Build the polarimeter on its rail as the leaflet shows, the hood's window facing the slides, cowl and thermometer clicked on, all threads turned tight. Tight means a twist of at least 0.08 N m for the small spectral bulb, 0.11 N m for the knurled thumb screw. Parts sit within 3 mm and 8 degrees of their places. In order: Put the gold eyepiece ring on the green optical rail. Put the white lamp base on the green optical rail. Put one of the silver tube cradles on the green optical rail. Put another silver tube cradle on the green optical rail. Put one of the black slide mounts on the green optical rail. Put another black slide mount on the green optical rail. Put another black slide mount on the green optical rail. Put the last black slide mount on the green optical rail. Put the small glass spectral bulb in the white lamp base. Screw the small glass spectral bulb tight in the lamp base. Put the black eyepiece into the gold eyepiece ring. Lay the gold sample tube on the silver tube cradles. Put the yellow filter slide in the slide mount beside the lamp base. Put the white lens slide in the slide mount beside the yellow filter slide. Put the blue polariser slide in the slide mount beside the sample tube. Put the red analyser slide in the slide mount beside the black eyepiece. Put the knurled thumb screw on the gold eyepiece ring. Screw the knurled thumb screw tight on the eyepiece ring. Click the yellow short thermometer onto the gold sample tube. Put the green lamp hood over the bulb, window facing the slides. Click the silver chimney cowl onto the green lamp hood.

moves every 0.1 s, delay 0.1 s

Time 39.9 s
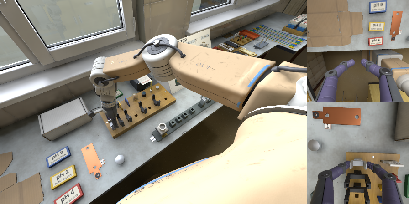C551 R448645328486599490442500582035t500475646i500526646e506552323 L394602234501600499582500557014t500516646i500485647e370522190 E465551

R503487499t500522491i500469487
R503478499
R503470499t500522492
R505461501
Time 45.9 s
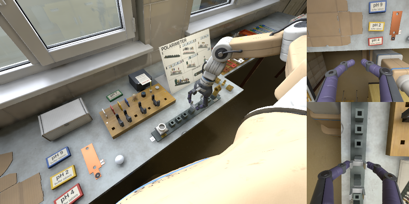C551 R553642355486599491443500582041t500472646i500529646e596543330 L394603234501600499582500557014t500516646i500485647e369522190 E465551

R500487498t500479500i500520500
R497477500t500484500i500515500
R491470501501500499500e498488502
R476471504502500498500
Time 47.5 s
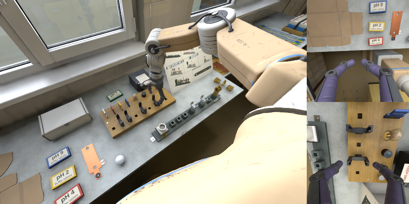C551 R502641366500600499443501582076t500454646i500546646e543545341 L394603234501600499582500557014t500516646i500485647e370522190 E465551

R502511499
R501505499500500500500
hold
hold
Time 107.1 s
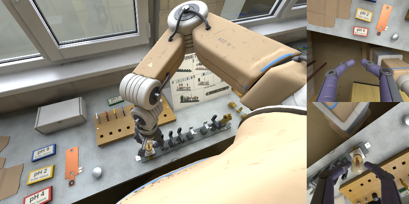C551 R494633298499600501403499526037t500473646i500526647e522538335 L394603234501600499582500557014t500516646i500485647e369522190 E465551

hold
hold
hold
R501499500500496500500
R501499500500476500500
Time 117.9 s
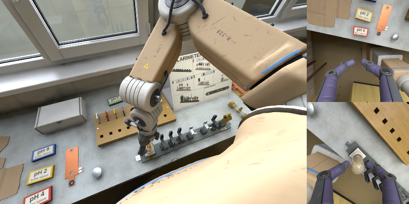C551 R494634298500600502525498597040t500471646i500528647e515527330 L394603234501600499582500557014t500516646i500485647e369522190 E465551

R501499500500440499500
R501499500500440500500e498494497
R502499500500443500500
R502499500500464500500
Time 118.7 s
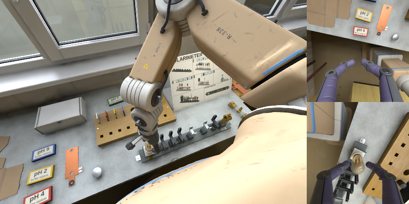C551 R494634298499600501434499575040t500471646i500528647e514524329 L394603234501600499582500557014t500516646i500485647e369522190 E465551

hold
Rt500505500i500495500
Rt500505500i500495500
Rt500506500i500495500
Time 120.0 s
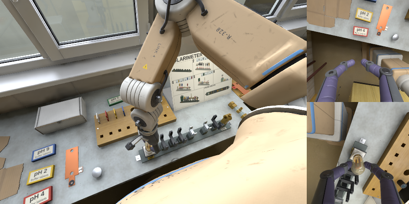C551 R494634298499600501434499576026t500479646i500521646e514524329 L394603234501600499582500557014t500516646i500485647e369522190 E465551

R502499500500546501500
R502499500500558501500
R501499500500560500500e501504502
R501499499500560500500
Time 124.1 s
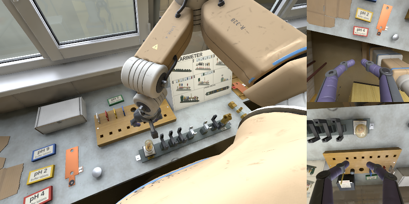C551 R490623321488595529404497472043t500470646i500529647e525526335 L394602234501600499582500557014t500516646i500485647e369523190 E465551

R494522550516497504500
R494525549516497504500
R494527547516498505500e512538507
R495529546516498505500e520546508
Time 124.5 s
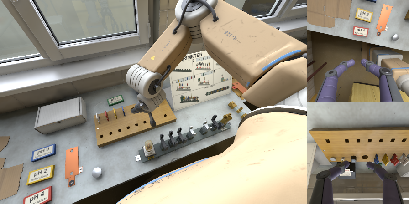C551 R486634345481584550405498468043t500470646i500529647e528538338 L394603234501600499582500557014t500516646i500485647e369523190 E465551

R497530542515498504500e524547506
R498529536513498504500e521538502
R500525523510499503500e513529499
R501521510507499502500e505521497
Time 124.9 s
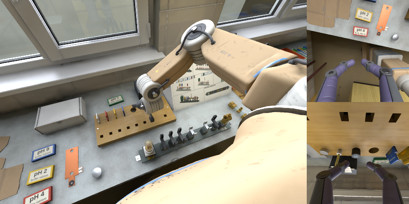C551 R484645360477574563406500466043t500470646i500529647e535554339 L394603234501600499582500557014t500516646i500485647e369523190 E465551

R501517502e502515497
R501512500e502510498
R501506499
R501501499
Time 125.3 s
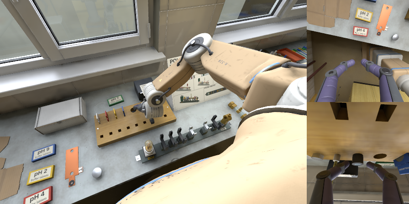C551 R484651362476571566406500465043t500470646i500529647e536559338 L394603234501600499582500557014t500516646i500485647e369523190 E465551

hold
hold
hold
R502501497501500500500t500506500i500495500
R503502495
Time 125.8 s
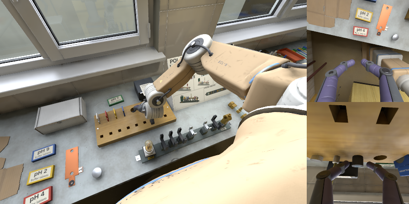C551 R485652361475571566406500465038t500473646i500527647e536559338 L394603234501600499582500557014t500516646i500485647e369523190 E465551

R503501496t500506500i500495500
Rt500506500i500495500
Rt500506500i500495500
R501499499t500506500i500495500
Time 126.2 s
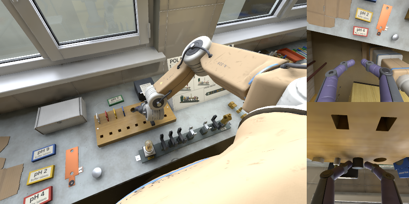C551 R485652360475571566406500465026t500480646i500522647e536560338 L394603234501600499582500557014t500516646i500485647e369523190 E465551

Rt500501500i500499500
Rt500509497i500488496
Rt500517493i500476490
R501498500t500522489i500468485
R501494500
R501487500t500522490
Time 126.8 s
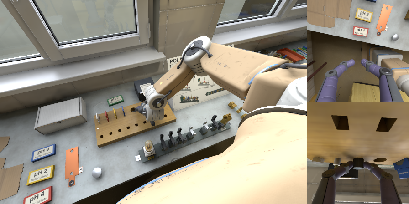C551 R485652360475571566406500465021t500483645i500520646e537560338 L394603234501600499582500557014t500516646i500485647e369523190 E465551

R501478499t500521491i500468485
R501470499
R501461499e505485505
R501452500e502480505
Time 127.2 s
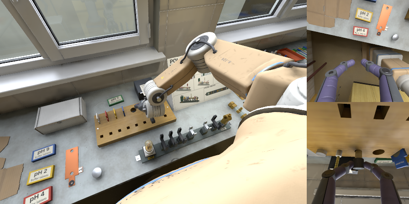C551 R485642360475571566406500465021t500483646i500520646e540555340 L394603234501600499582500557014t500516646i500485647e369523190 E465551

R500448499e494471504
R501443500500501500500e490458503
R507444502499502501500e500455503
R516448506497503504500e524461505
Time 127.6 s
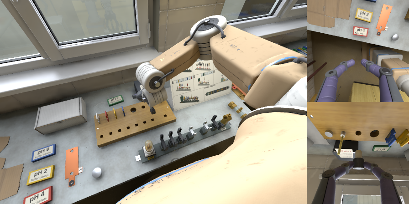C551 R485620360474571566406499465021t500483646i500520646e540540341 L394603234501600499582500557014t500516646i500485647e369523190 E465551

R532465511490505511500e570478506
R546480516483508518500
R554491518480509519500
R556496518480510518500
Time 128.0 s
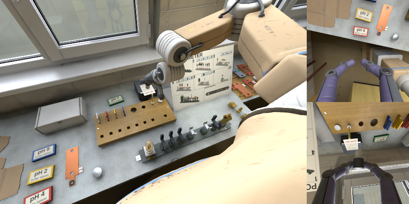C551 R499608365467576556406477475021t500483646i500520646e577536340 L394603234501600499582500557014t500516646i500485647e369523190 E465551

R555502516481510515500
R554505514482510512500
R555507514481510510500
R554508514481510508500
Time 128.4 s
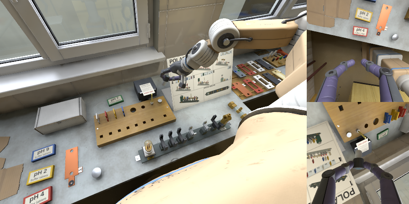C551 R521610372458582540411455498021t500483646i500520646e603540325 L394603234501600499582500557014t500516646i500485647e369523190 E465551

R555508514480511507500
R553508513480511507500
R553508512480511506500
R554509511479512504500
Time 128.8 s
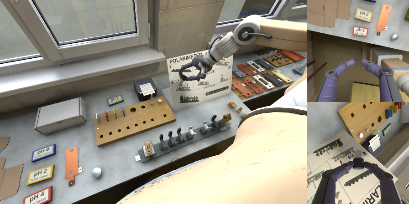C551 R547615378453586520419449530021t500483646i500520646e609540319 L394603234501600499582500557014t500516646i500485647e369523190 E465551

R552510506478513503500
R553512499477513503500
R550514490479513504500
R548516482481514505500e485505514
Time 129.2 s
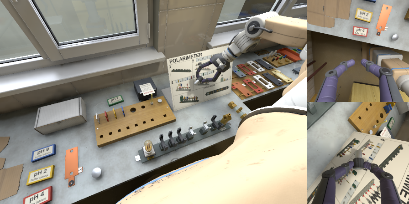C551 R567619379451587503428458555021t500483646i500520646e603541324 L394603234501600499582500557014t500516646i500485647e369523190 E465551

R545517473482513505500e487507510
R541517467483512505500e491511508
R536518463484511504500e495516503
R534518461484511504500
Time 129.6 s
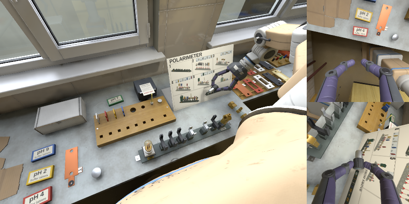C551 R585627367443582491444470577021t500483646i500520646e600546327 L394602234501600499582500557014t500516646i500485647e368523190 E465551

R535519459483511503500
R533518460484510503500
R531517461484509503500
R528515464486508502500
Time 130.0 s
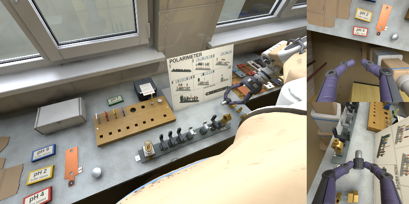C551 R601636349436574480459490591021t500483646i500520646e602556323 L394602234501600499582500557014t500516646i500485647e368523190 E465551

R518511471489505501500
R507507479493504501500
R497503487
R493500492
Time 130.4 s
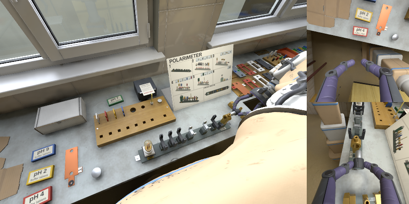C551 R605640341433571476465499594021t500483646i500520646e603561320 L393602234501600499582500557014t500516646i500485647e368523190 E465551

R494498496
hold
hold
hold
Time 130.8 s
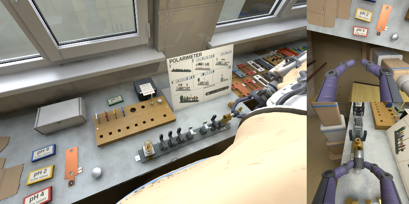C551 R603640340434571476465499594021t500483646i500520646e604559320 L394602234501600499582500557014t500516646i500485647e368523190 E465551

R500498498499500500500
hold
hold
hold
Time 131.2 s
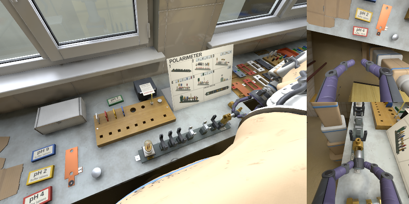C551 R603640339434570475465500594021t500483646i500520646e603560320 L394602234501600499582500557014t500516646i500485647e368523190 E465551

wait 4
R498498498
hold
R499498498
hold
hold
hold
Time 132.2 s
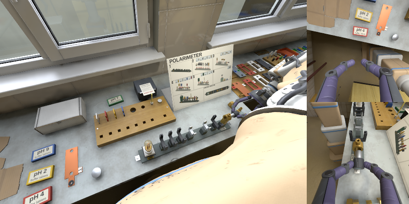C551 R603640339434570475465500594021t500483646i500520646e604559320 L394602234501600499582500557014t500516646i500485647e368523190 E465551

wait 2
R499497496
R499495494501501500500
R496496494
R494498495500501500500
R490499495
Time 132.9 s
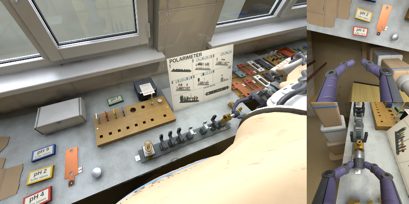C551 R602639338433571476466500594021t500483646i500520646e605556319 L394602234501600499582500557014t500516646i500485647e368523190 E465551

R487498494
R486498494
R487498493
R491498494e503499497
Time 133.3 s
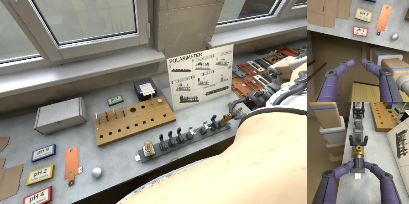C551 R597639336433571477467500594021t500483646i500520646e607555318 L394602234501600499582500557014t500516646i500485647e368523190 E465551

hold
hold
hold
Rt500516494i500475490
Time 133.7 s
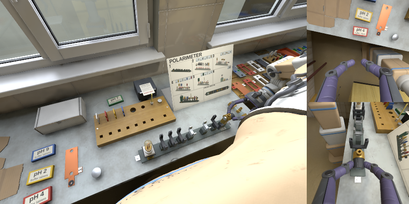C551 R596639336433571476467500594021t500483646i500520646e607554318 L394602234501600499582500557014t500516646i500485647e368523190 E465551

R500497499t500505498i500491497
Rt500499500i500501500
R500497498t500497500i500503500
R500494499t500496500i500505500
R502488500501499500500t500488500i500510500
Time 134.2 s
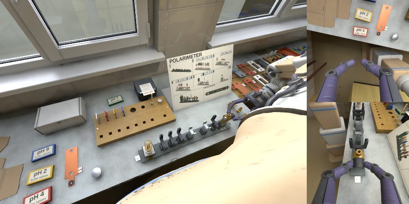C551 R596638336433571476467500594028t500479646i500523646e608553318 L394602234501600499582500557014t500516646i500485647e368523190 E465551

R504479501505496500500t500490500i500507500
R504471504510492500500
R497471512515488500500e512468490
R489474520517485500500
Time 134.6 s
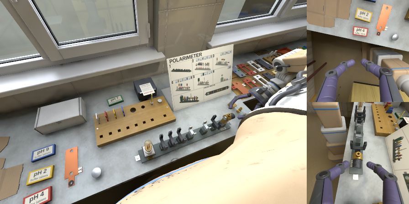C551 R597629339436574479457488589044t500469646i500530646e612543315 L394603234501600499582500557014t500516646i500485647e368523190 E465551

R484479525517485500500e501478499 Le499499501
R482490525514487499500e497487502
R480496525512489499500e495492507
R477498527512489500500e491490510
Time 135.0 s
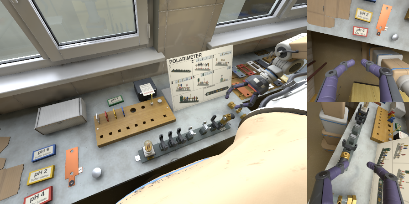C551 R591624349440578482441473576045t500469646i500530646e611536315 L394603234501600499582500557014t500516646i500485647e368523190 E465551

R471499531514487499500
R462500533517484499500
R455500530519481498500
R451499522519480498500
